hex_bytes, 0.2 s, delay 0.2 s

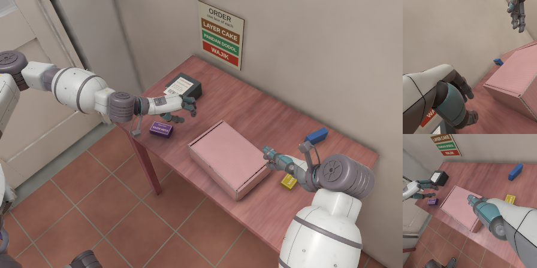R 115 740 356, -81 58 -12, 27 55 79, 34, tips 73 128 92, 38 177 120, 6 187 130. L -104 842 691, 44 86 25, -84 49 -24, 30, tips 22 -32 153, 30 -82 155, 6 -83 154. Base. Camera 964, -5 81 58, 100 6 0

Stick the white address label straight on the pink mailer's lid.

800800800800800800B728008008008008008008008008005F687980E97479871AC8E8007D97F88008008007F37F9803800800800
